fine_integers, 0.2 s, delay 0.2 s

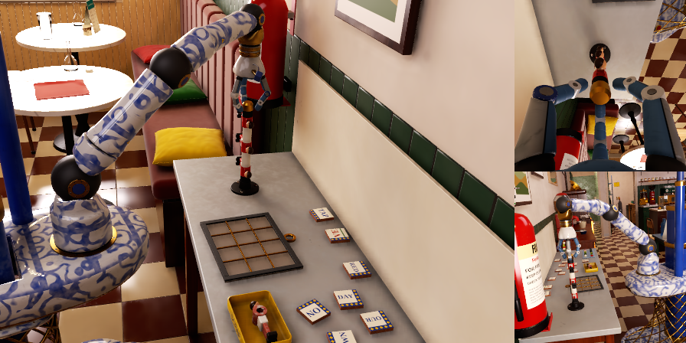R 588 132 281, 0 0 -100, -74 68 0, 43, tips 0 -29 146, 26 14 146, -25 14 146. Base. Camera -140 -1165 841, 45 76 -46, 87 -49 4
58760,13234,28087,12624,-28759,-72,4278,0,-2950,14646,2604,1447,14630,-2508,1434,14628,0,0,0

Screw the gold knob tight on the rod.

58655,13202,28039,22220,-22192,-77,4292,0,-2913,14641,2560,1483,14625,-2500,1448,14633,-8,9,0
